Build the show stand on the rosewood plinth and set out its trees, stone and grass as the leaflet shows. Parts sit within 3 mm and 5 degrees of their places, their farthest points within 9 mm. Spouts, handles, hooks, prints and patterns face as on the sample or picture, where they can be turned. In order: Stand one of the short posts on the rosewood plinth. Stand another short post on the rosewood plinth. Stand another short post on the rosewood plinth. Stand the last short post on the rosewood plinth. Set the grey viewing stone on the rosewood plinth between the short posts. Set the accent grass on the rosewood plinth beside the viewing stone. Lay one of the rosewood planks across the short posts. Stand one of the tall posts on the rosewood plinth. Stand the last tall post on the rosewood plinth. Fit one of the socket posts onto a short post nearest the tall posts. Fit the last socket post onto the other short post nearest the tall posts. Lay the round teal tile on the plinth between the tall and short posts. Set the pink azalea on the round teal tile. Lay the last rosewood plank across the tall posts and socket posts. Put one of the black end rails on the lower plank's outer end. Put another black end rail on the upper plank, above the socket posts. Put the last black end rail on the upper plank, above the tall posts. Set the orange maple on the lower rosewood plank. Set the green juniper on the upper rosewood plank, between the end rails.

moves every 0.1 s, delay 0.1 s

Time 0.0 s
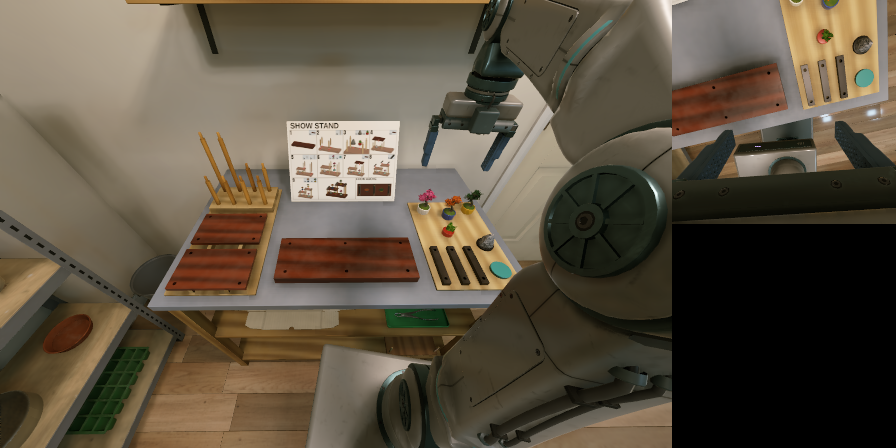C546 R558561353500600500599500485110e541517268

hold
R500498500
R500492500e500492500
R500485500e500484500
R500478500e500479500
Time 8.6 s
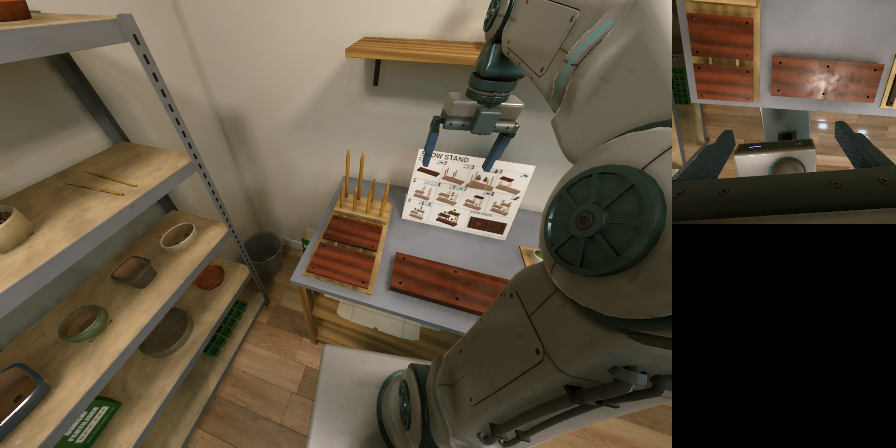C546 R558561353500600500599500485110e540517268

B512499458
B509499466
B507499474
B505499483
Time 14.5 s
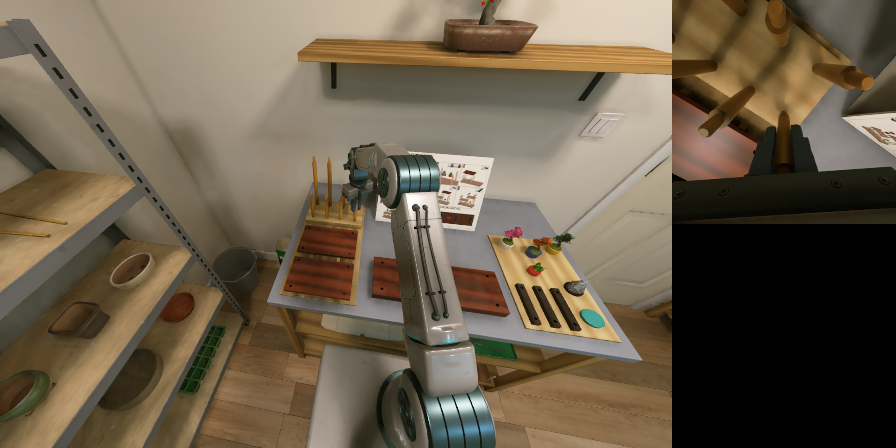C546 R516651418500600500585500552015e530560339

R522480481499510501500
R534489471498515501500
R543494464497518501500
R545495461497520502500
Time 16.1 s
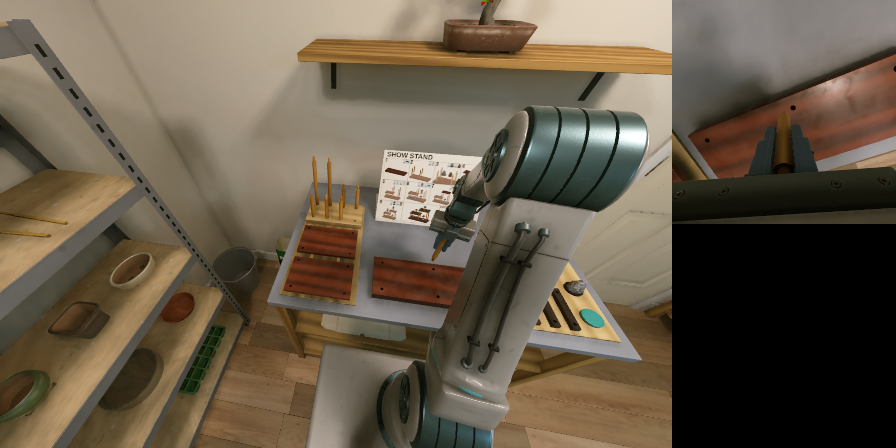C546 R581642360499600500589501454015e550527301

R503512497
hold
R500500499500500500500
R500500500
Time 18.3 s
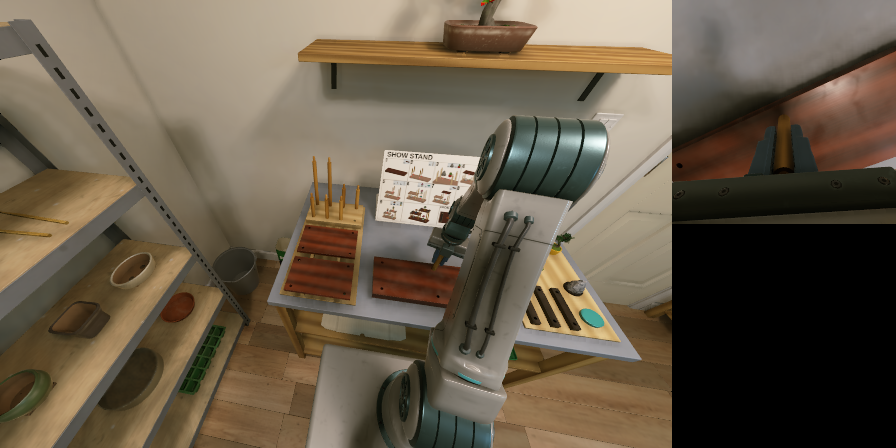C546 R583657359500600501587500451015e554532310

R499496499
hold
R501499500
hold
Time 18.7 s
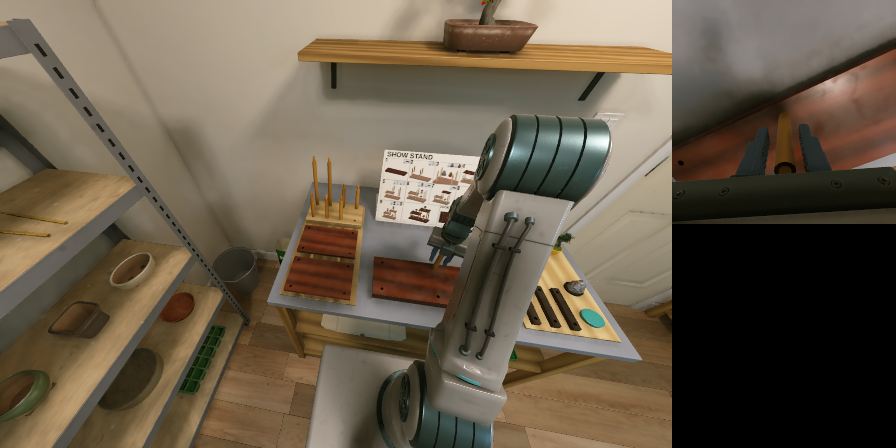C546 R582656358501600500587500451032e554531309

hold
hold
R500489500
R500476500
R500460500
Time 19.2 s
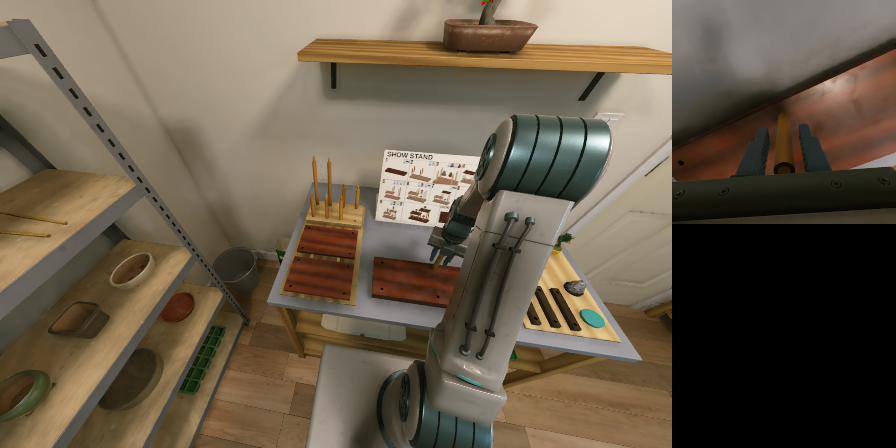C546 R582655358500600500587500451032e553531307

R499451501500499501500
R492453507499496501500
R483462515498493500500
R469477528497488500500
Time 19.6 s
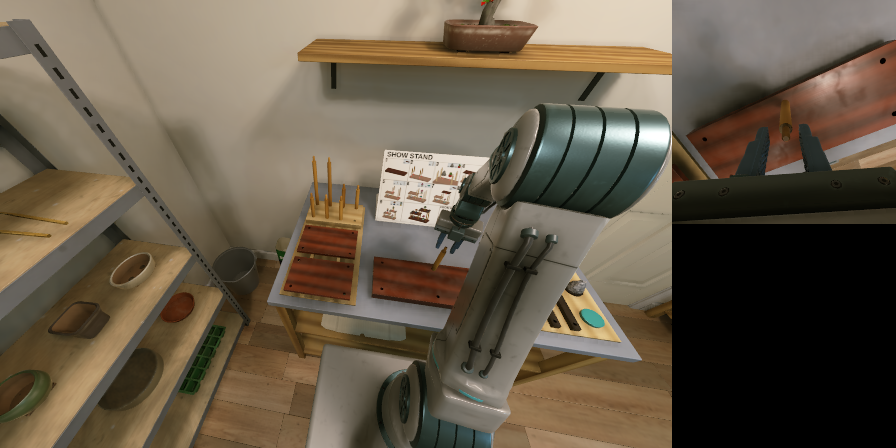C546 R581637359500600500589500454032e550525298

R459488536497483501508
R453495540497481502500
R451497540497481502500
R450500540498481501500
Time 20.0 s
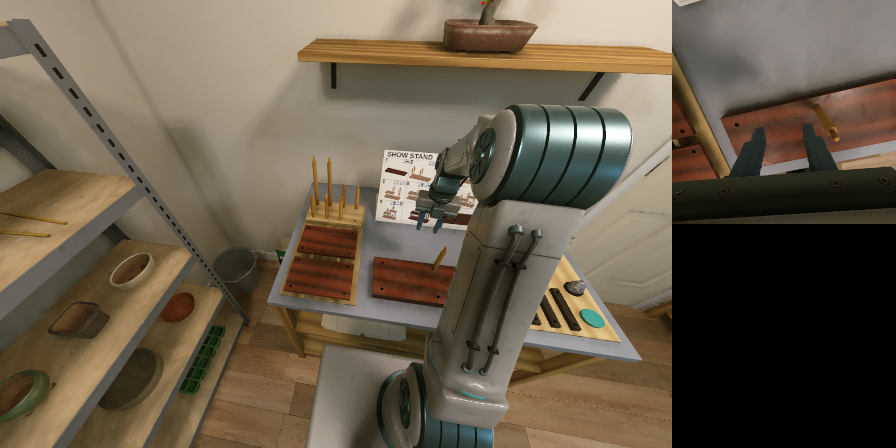C546 R566630372499600496597500474040e546527302

R450503540499482501500
R450505539499482502500
R450506538499482502500
R450506537501482501500e481523529
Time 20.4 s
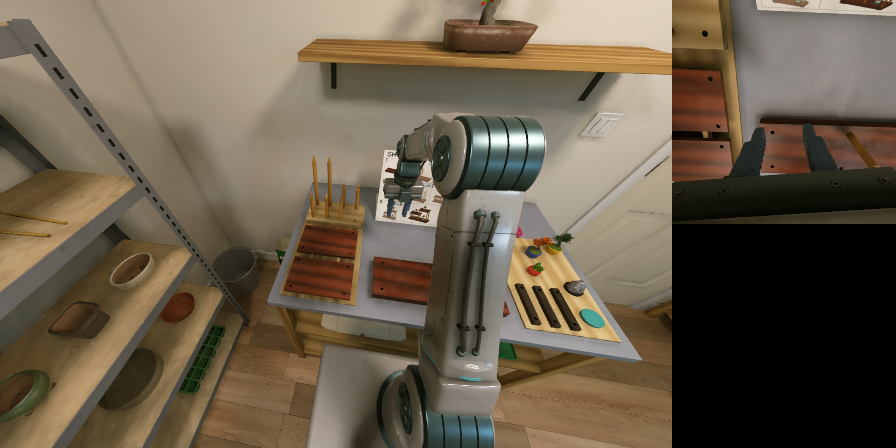C546 R545630389499600492600501501040e541534315

R449506537502482501500
R449505537503482501500
R450505538503482501500
R451505536504483501500
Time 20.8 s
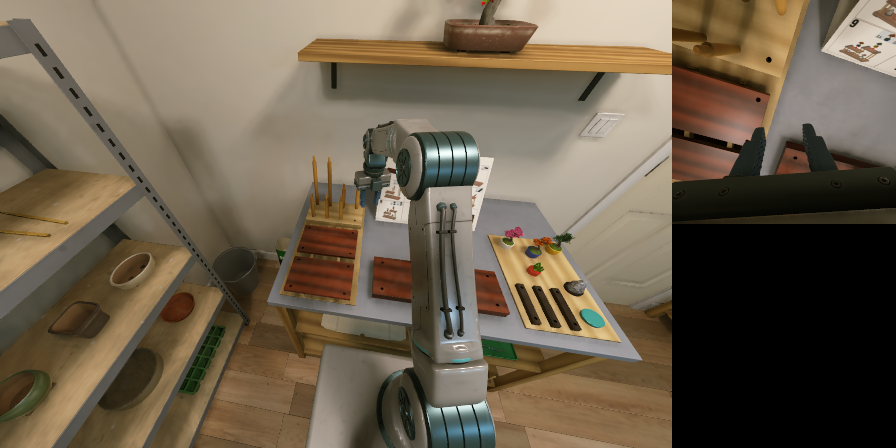C546 R523632405500600494596502527040e533544327

R454504533504484500500
R464503525504487500500
R476502518503491500500
R488500509
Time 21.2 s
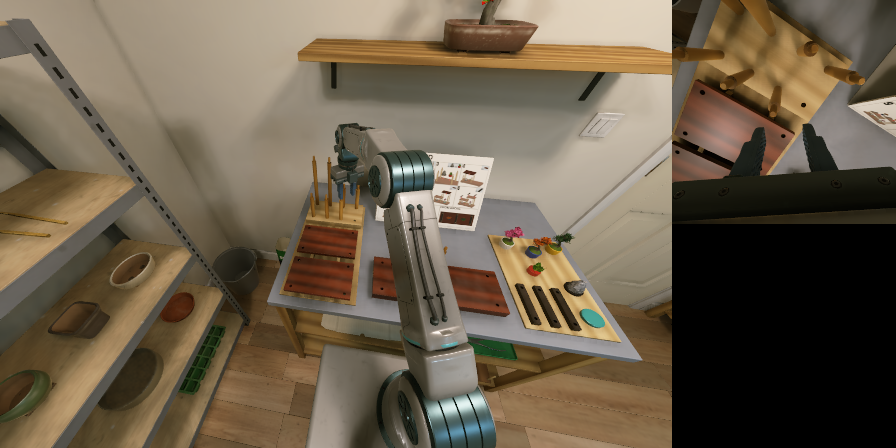C546 R505634418501600498587500549040e525557336

hold
hold
hold
hold
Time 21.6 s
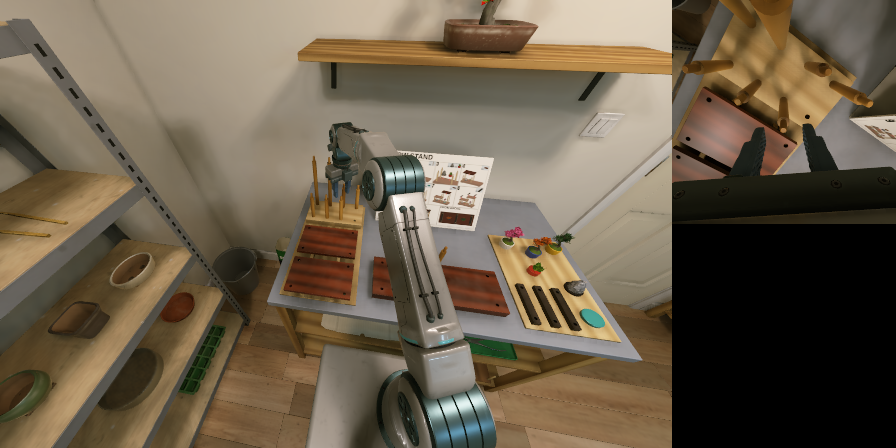C546 R501634421501600500586500552040e523560338

hold
R500509500
R500519500500499501488
R500528500
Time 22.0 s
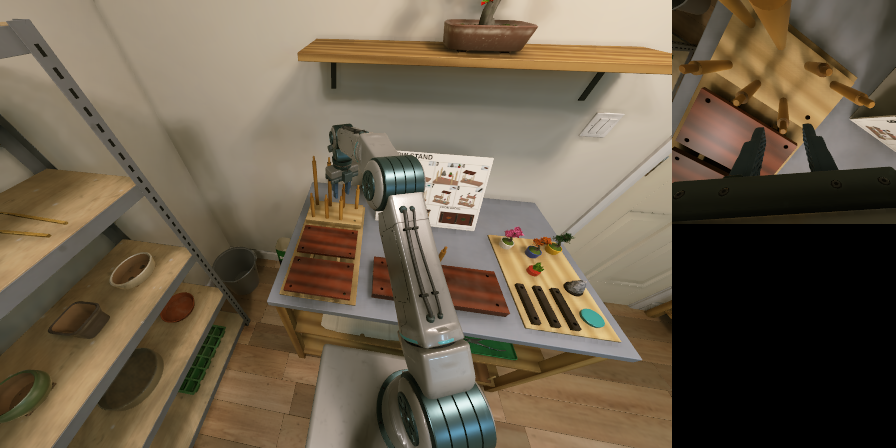C546 R501636421500600500586500552040e523560338

R500531500
R500532500
R500530500
R500525500
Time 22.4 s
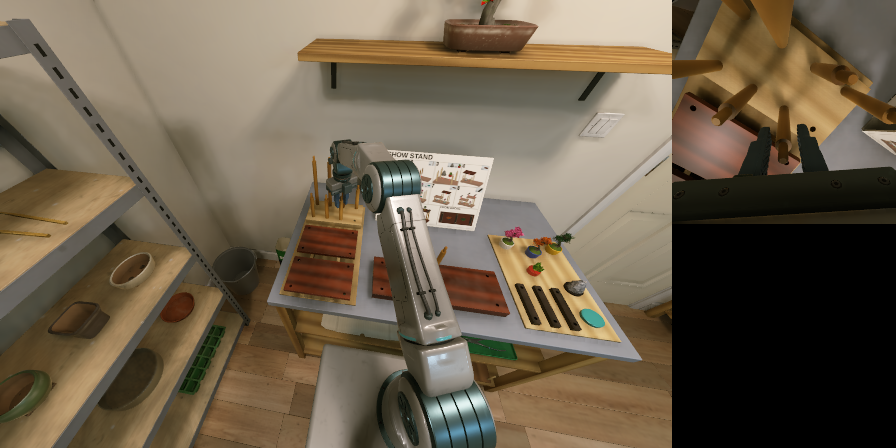C546 R501649421500600500585501552028e523564340

R500520499
R500511500
R500503500
hold
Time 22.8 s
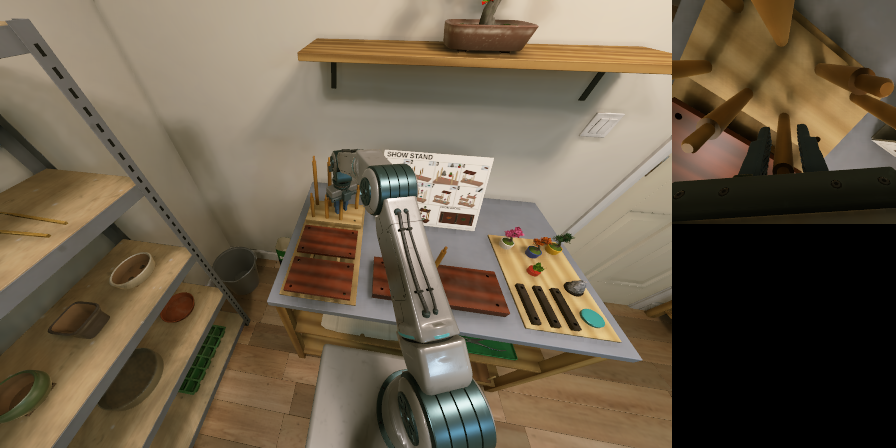C546 R501656421500600500585500552028e523567342

R500500500501500500472
hold
hold
hold
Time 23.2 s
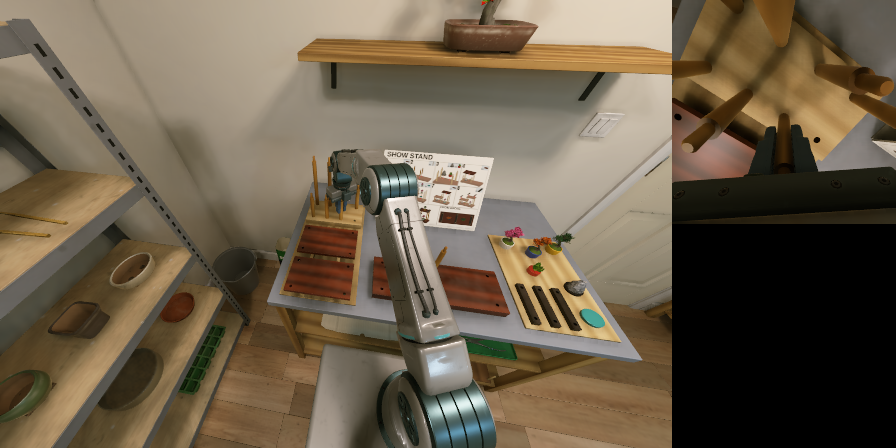C546 R501656421500600501585500552015e523566341

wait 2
R500489500
R501478499
R504471495499502500500
R510473490498504501500
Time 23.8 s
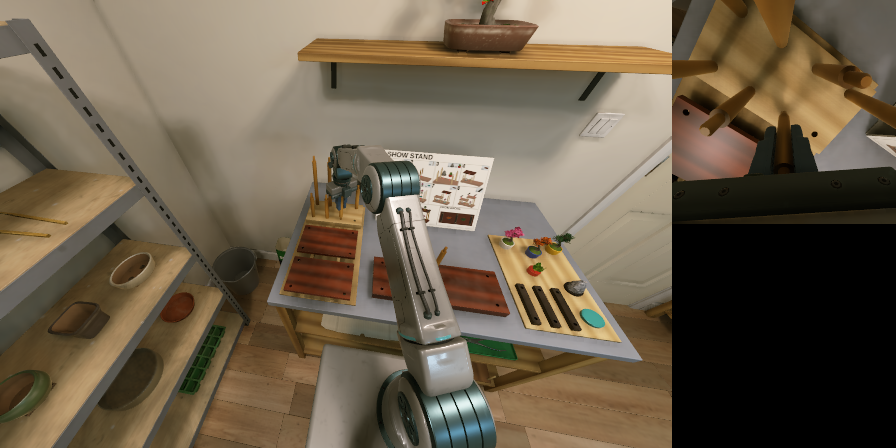C546 R501651420500600501585500552015e523564340

R521480478498507502500
R532489466497511503500
R538493458496514504500
R540494455496515504500
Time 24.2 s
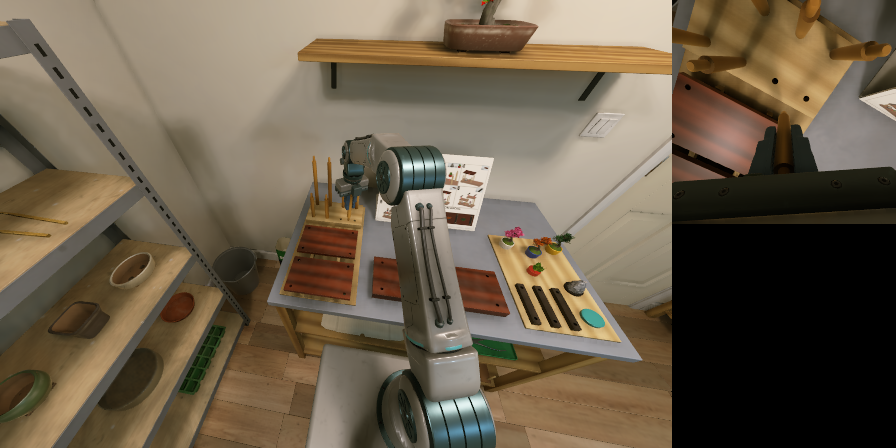C546 R511643410496600498591504541015e528553334

R541495454497515503500
R542495454497515502500
R541497454497515501500
R541498454498515501500
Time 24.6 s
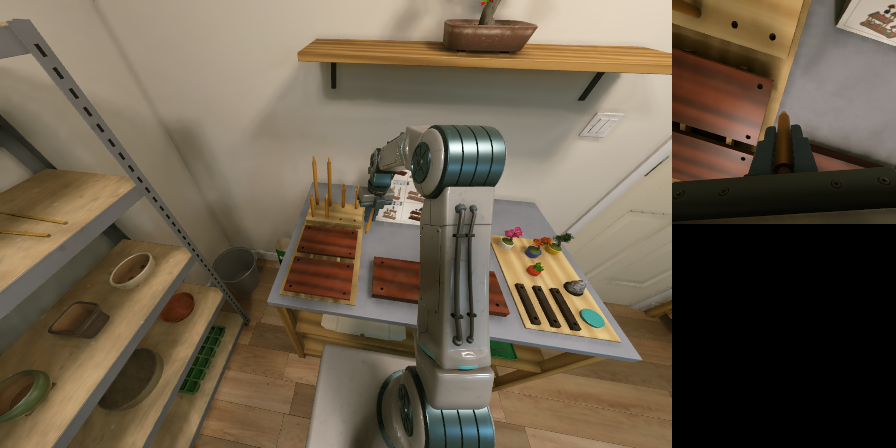C546 R529642391491599495598510519015e538539321

R541498454498515500500
R541498454499515500500
R540499454499515499500
R540499453499515498500
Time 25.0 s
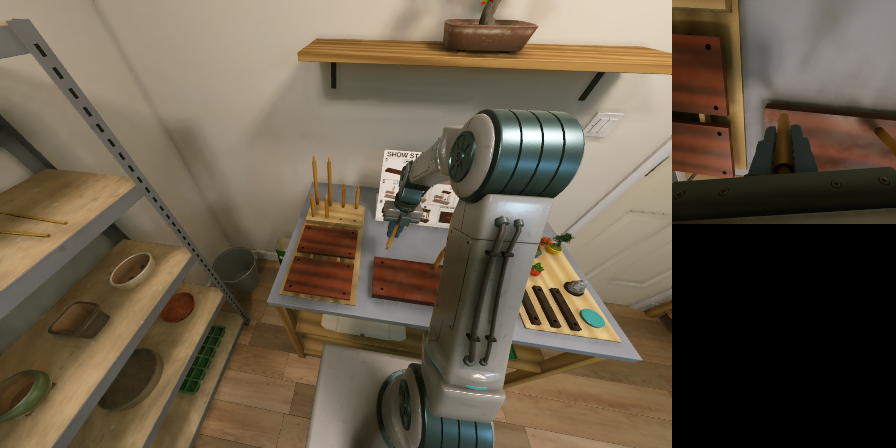C546 R546641371489599496599511497015e544529307

R540499453499516497500
R541500453500516497500
R541500453500517496500
R540500453500517495500
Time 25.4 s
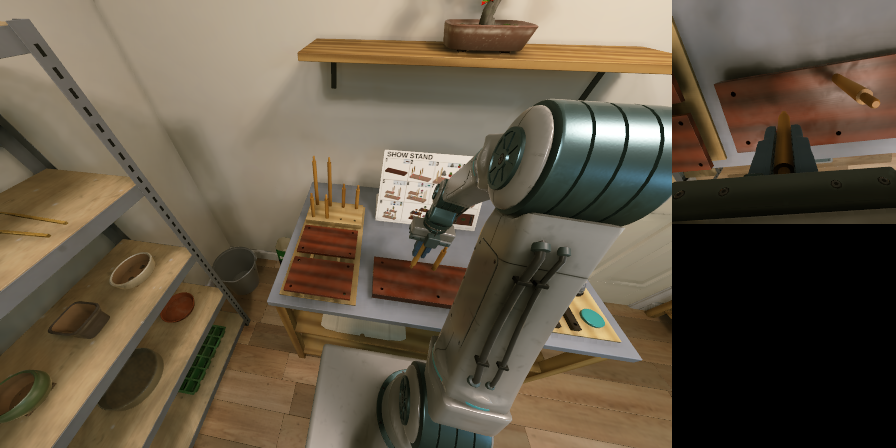C546 R563641351492600498596507474015e547523294

R536501457500515495500
R531504462501513495500
R521511475500509496500
R511515488500505498500
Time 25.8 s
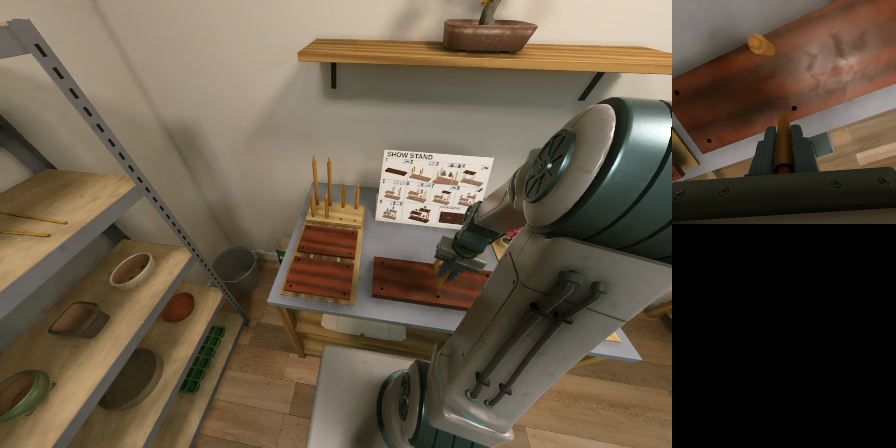C546 R577642334498600500589502454015e548520283

R504512497
hold
hold
hold
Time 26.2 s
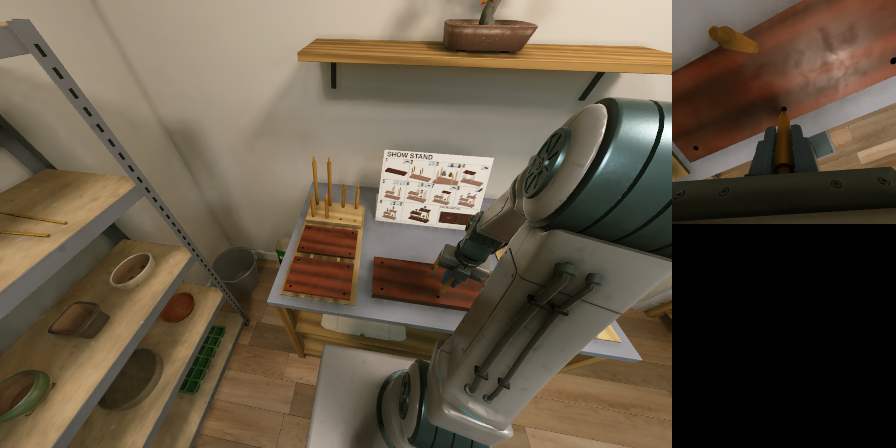C546 R579646332499600500588501452015e549520285

R500507501
R500513501
R499514500
R499511500500500499500
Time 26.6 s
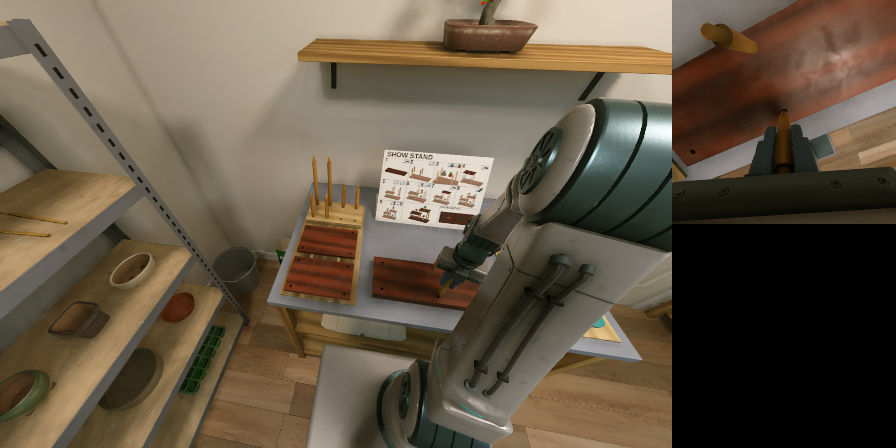C546 R579650333499600500588500452015e550521287

R500512500
R500514501
R500517500
R500519500
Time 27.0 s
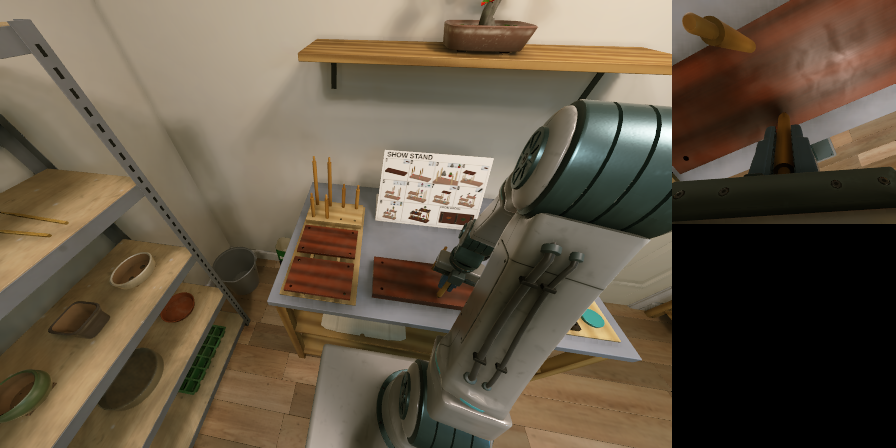C546 R579654333500600500588500452015e551522292

R500519500
R500517500
R499514500
hold
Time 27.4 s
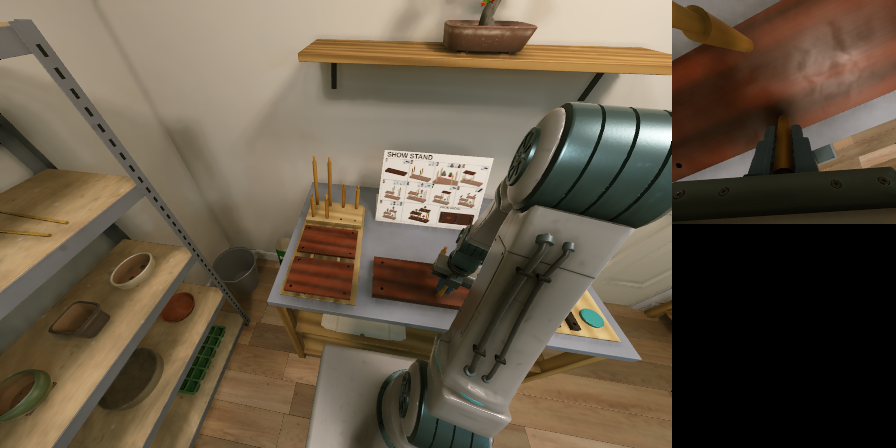C546 R579657333501600501588500452015e553524295

hold
R499505500
R499499500500500501517
R500498500
R500498500
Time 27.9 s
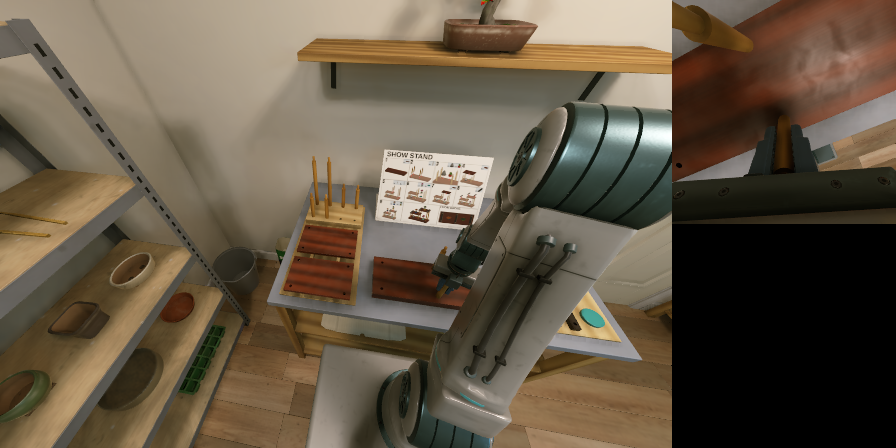C546 R578657332500600500588500452023e552524294

hold
hold
hold
R500489500
R500476500
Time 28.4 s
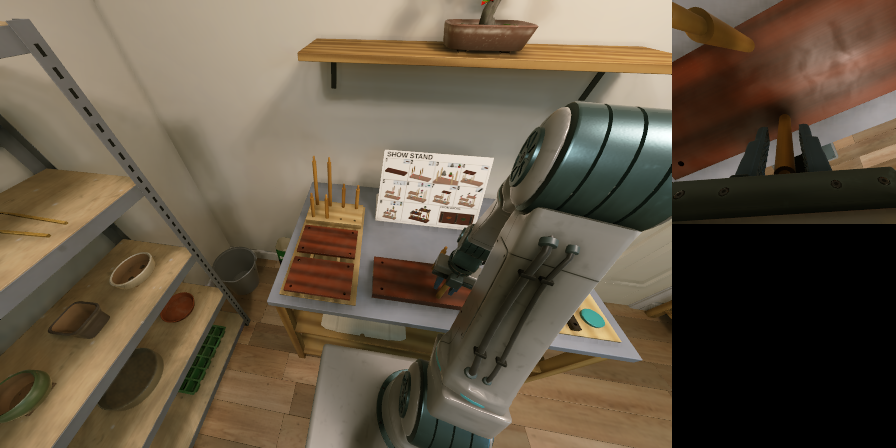C546 R578657333500600501588501452032e553524294

R500460500
R499451501
R493453508499497500500
R485462518497494501500
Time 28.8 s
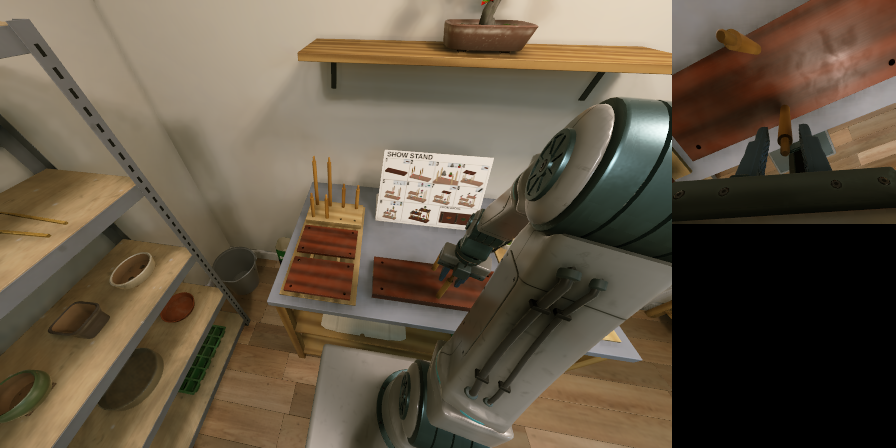C546 R578642333500600501588501452032e548519281

R473476532496489502500
R464487542496486503500
R459493546496484503500
R457495546496484503508
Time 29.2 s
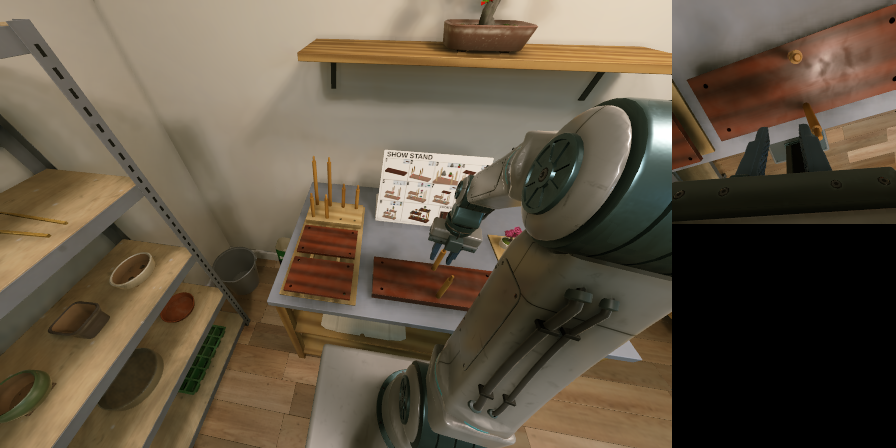C546 R568630345498600496594501465032e545519282

R457497545497485503500
R456499545498485502500
R456501545498485502500
R455503544498485502500
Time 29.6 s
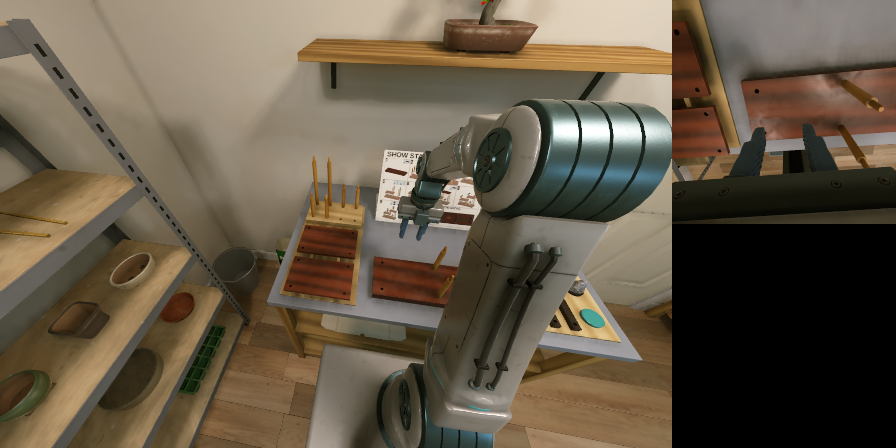C546 R550628364496599490599503487040e543524296

R455505543498486502500
R454506543499487501500e483523537
R453506543500487501500e481524536
R453506543501486501500e482526534
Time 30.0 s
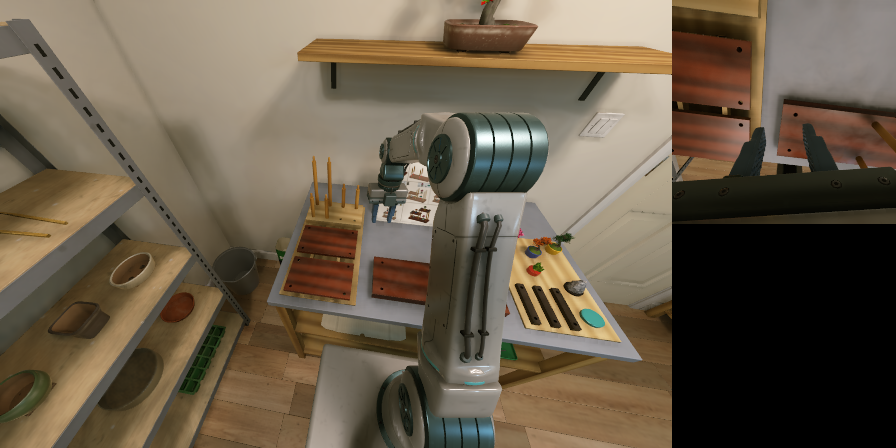C546 R531630382497599486600505508040e537532312

R455505542502486501500e482529532
R454505542503486501500
R453505543505486500500
R453505543506486500500
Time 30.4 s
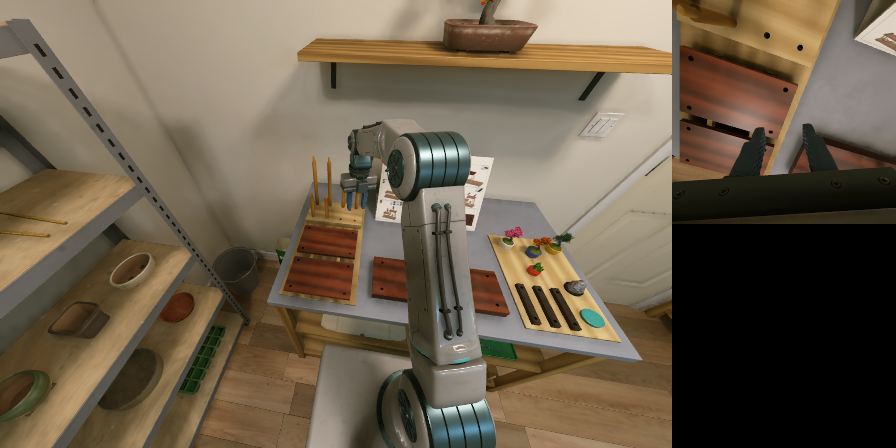C546 R511632400498599487596505528040e529545327

R455504541507486500500
R458503538507488500500
R467502530506491500500
R477502521505493501500
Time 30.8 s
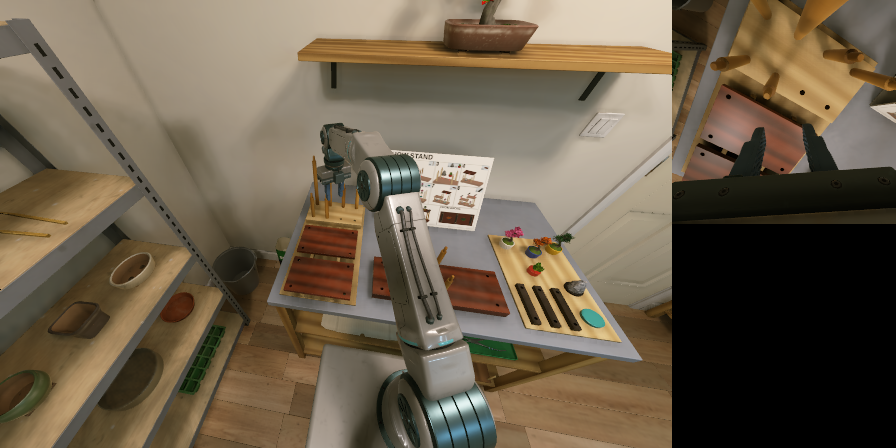C546 R492634417500600496588502547040e519561337

R490500511
hold
R500500500
R500500500
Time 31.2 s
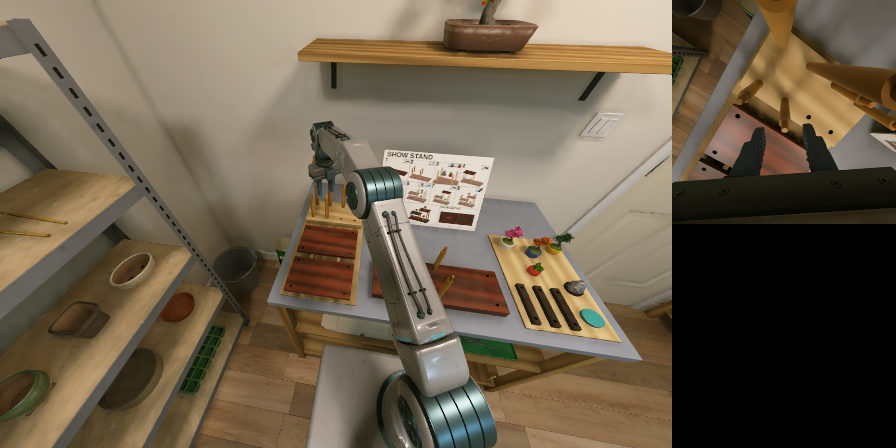C546 R486634423500600500585500552040e515568341

R500501500
R501508500
R501518500500500499488
R501527500
R500532500
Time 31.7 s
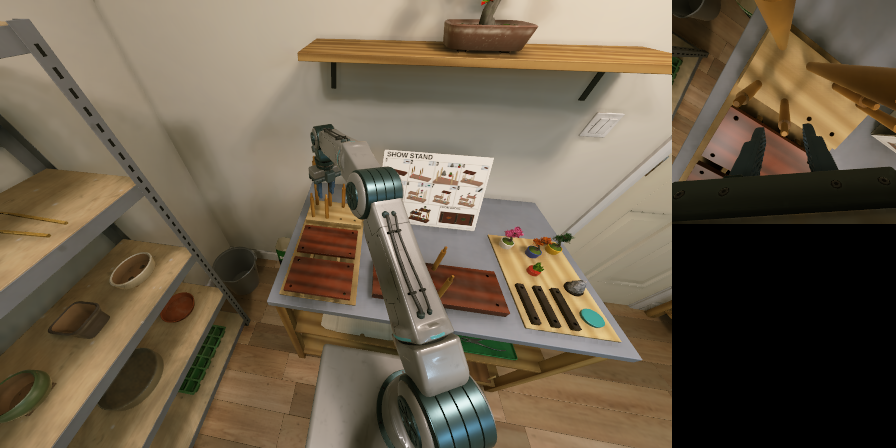C546 R486638423500600500585500552029e515568341

R500532500
R500529500
R500524500
R500519500
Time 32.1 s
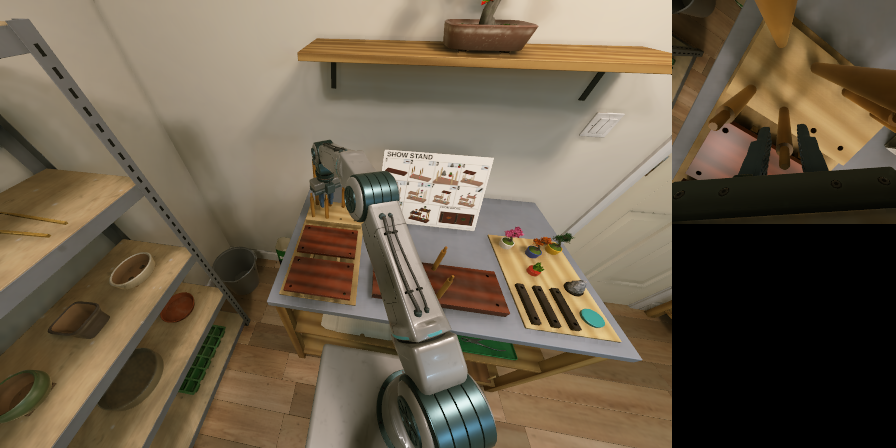C546 R486651423501600500585499552028e515572343

R501512500
hold
hold
R500499500500500500472
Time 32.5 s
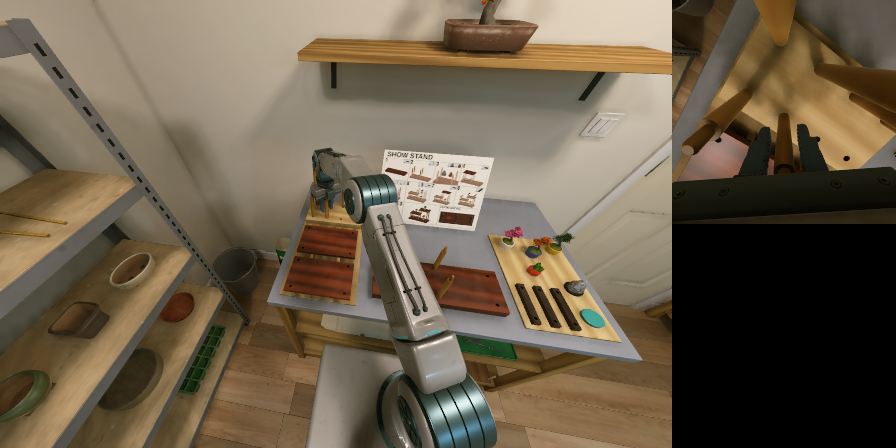C546 R486656423501600500585499552028e515574343

hold
hold
hold
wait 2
R500489500
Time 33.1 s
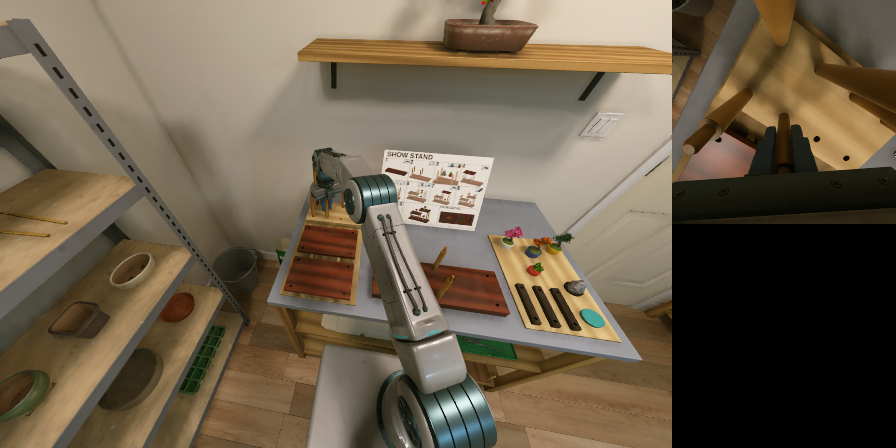C546 R486656423501600500585499552015e515574344

R501478499
R504471493500501500500
R508473485499503500500
R517479471497505500500
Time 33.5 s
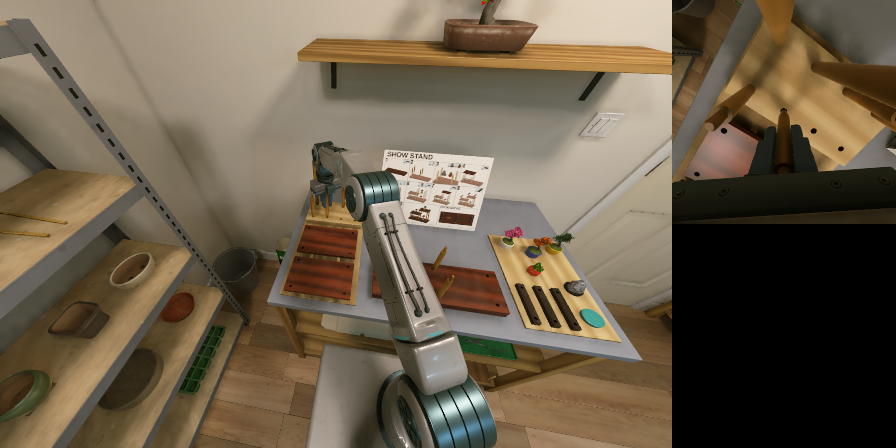C546 R487649422501600500586499552015e515570342

R526488456496508500500
R531493447496509500500
R533494444496510499500
R533496444497510499500
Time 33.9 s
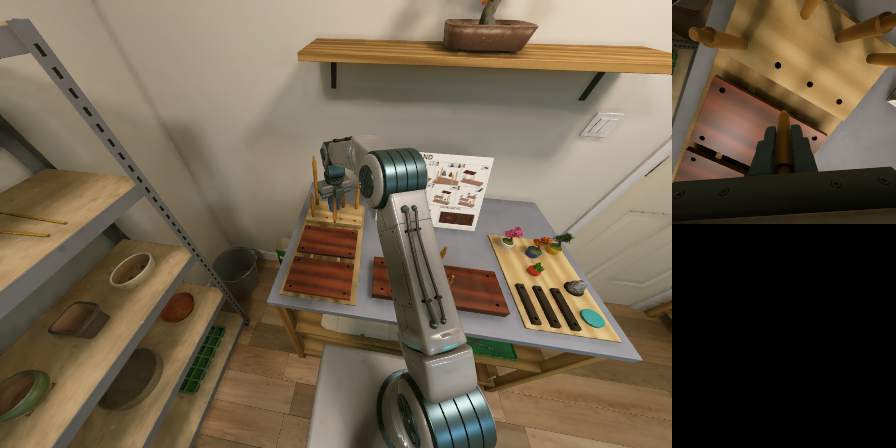C546 R496643406500600496590501543015e522551331

R533497444498510499500
R532497444499510500500
R531498444499510500500
R531498445500510499500
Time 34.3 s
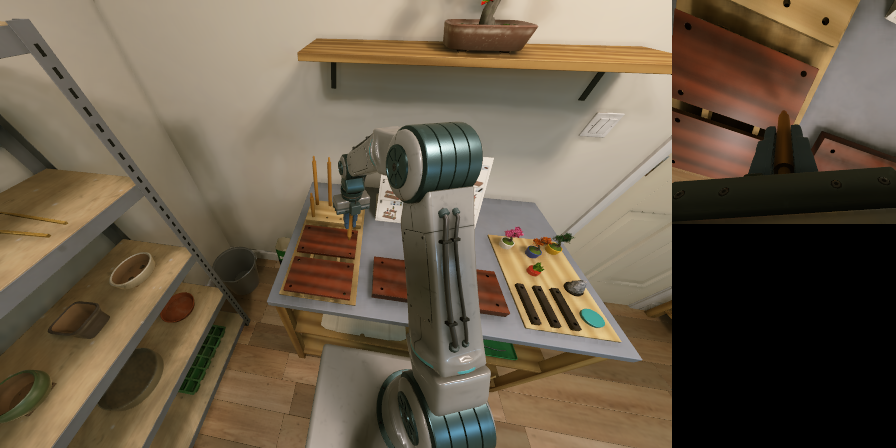C546 R510642382500600494596502529015e528535315

R532498445501510499500
R531498444502510500500
R531499445502509500500
R529500448502509499500
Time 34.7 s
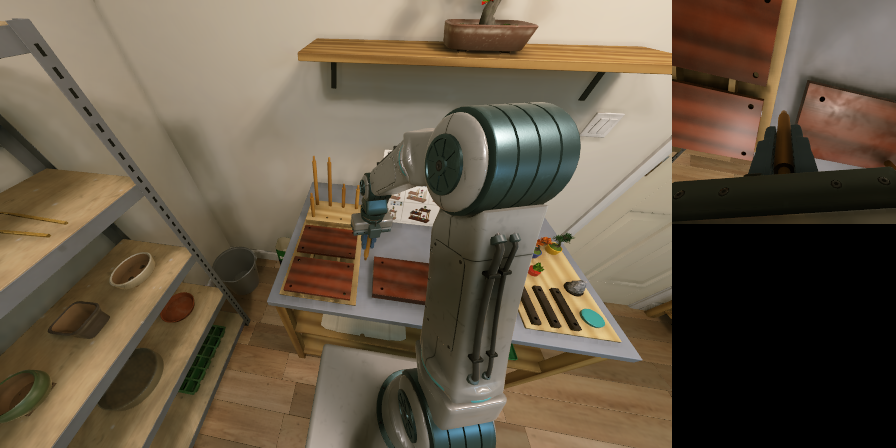C546 R523641359499600496599501514015e534524297

R525502454502508499500
R516509469502505499500
R509515485501503499500
R503512496
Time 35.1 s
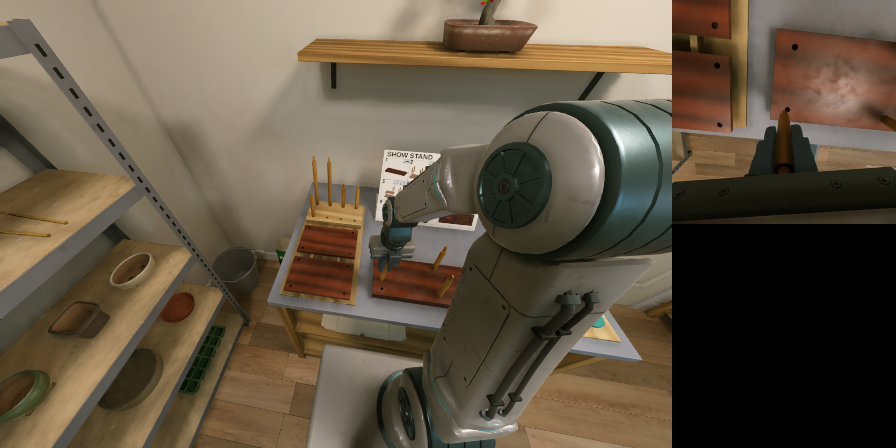C546 R533642340500600500600500503015e537519282

hold
R500500499
hold
R500501500
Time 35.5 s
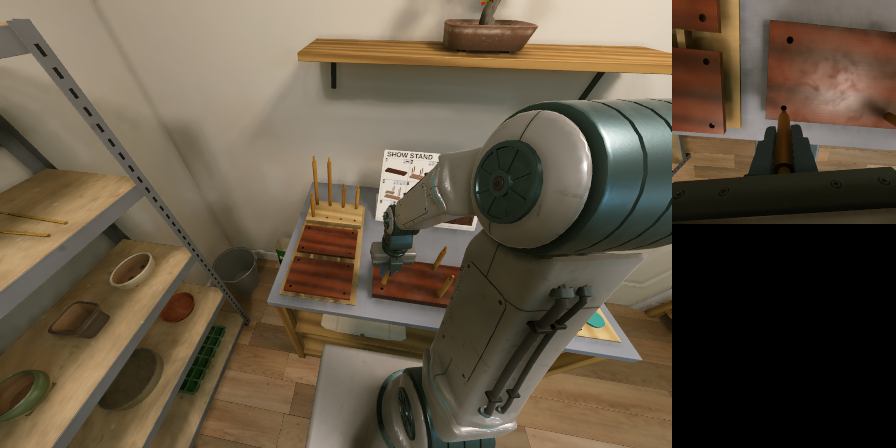C546 R534645339501600500600499502015e537519283

R500507500500500501500
R500513501
R501514501
R500512500
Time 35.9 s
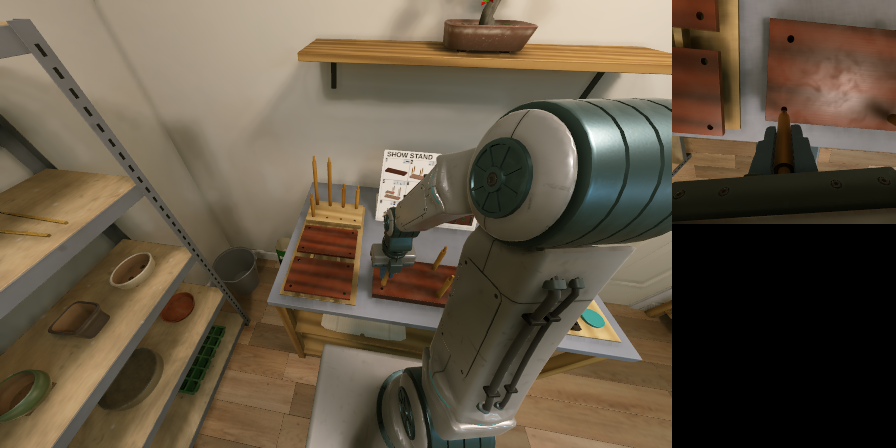C546 R534648339500600500600500502015e537520286

R500512500
R500514500
R500516500
R500519500
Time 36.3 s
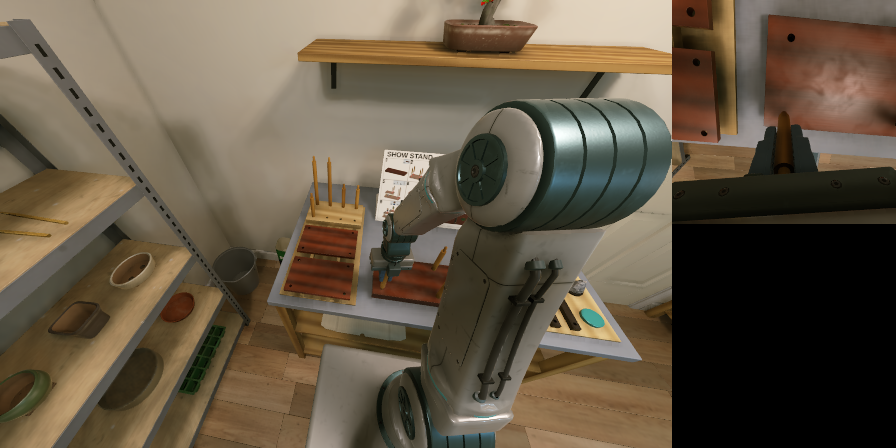C546 R535653339500600500600500502015e537521291

R500519500
R500517500
R500514500
hold
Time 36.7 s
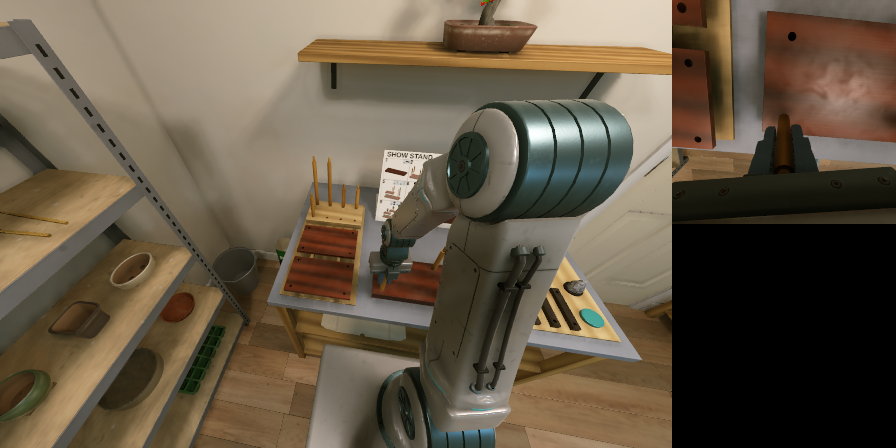C546 R534657340500600500600500502016e537523295

hold
R500504500
R500498500499500500517
R500496500
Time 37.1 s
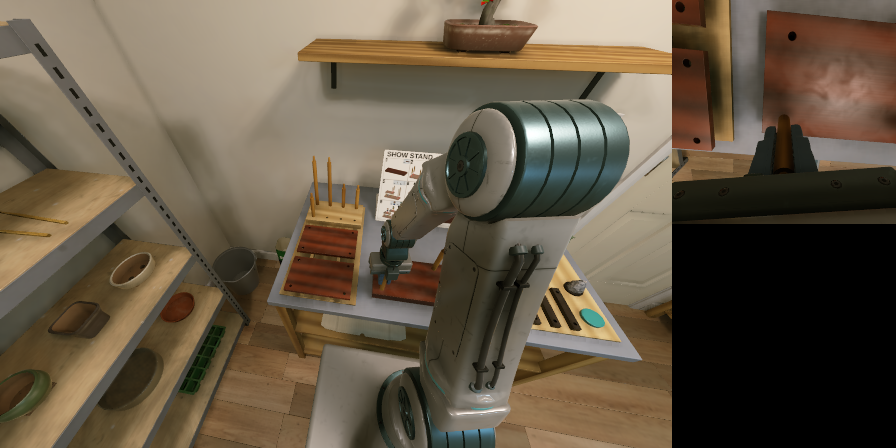C546 R534657339500600500600500502015e537523295

hold
hold
hold
hold
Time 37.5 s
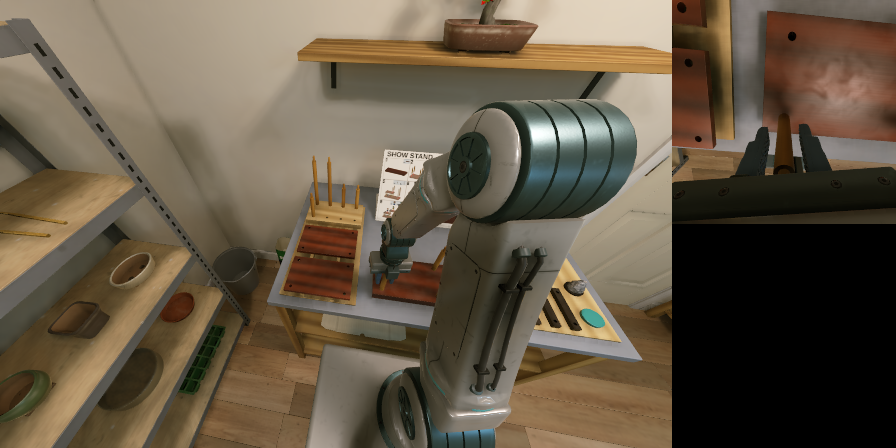C546 R534656339500600500600500502032e537523294

R500489500
R500477500
R501461499
R500452501
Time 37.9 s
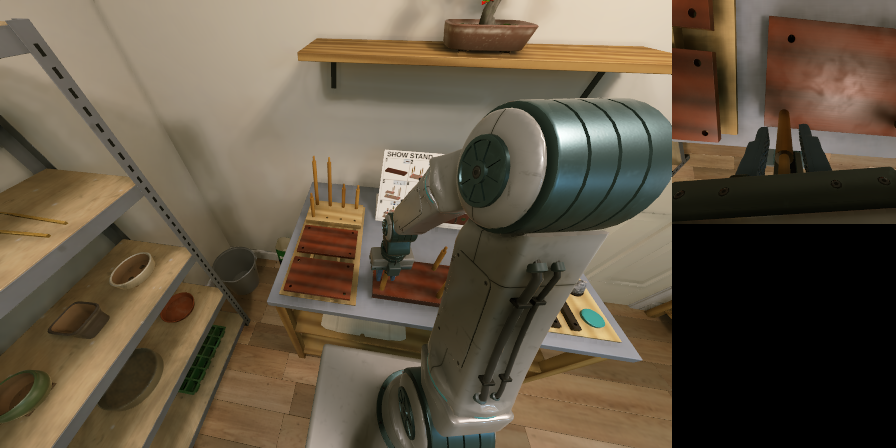C546 R534650339500600500600500502032e537521289

R495455508500499501500
R488465518500497501500
R478481534499495501500
R470493546499494502508
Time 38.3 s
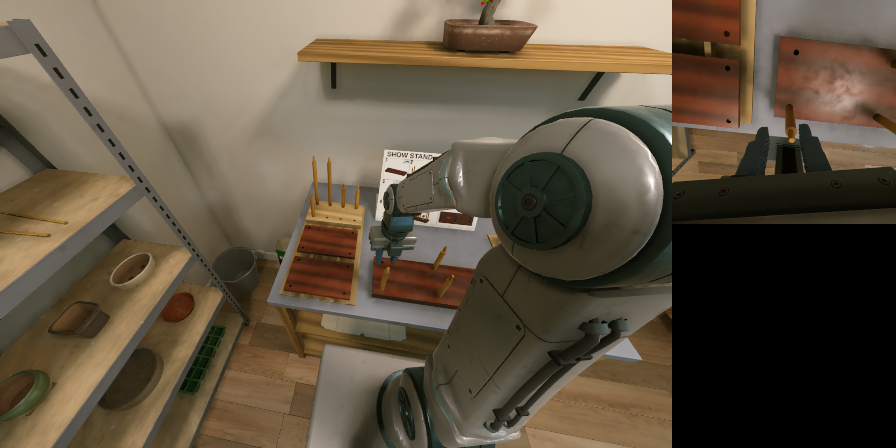C546 R531633344499600500600501505032e538518277

R464500551500494502500
R463501552501494502500
R463501551501494501500
R462502551501493501500
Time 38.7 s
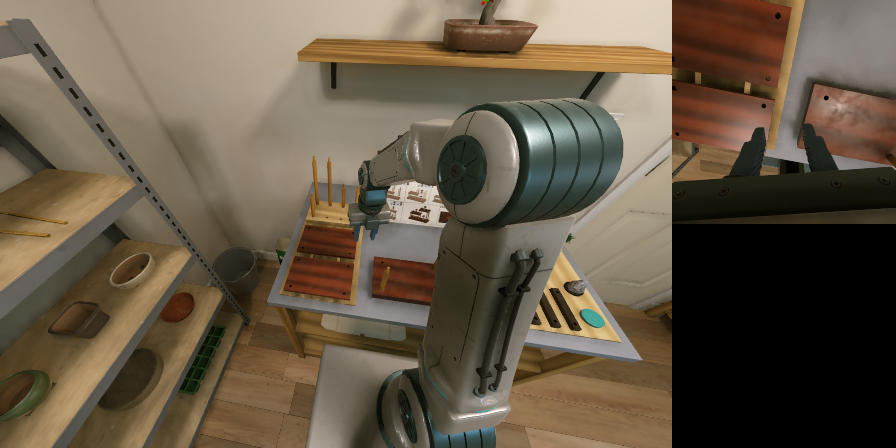C546 R517632366497600499599503514040e534523293

R461502551502494501500
R461502550503494501500
R461502550504494501500
R461503551505494501500
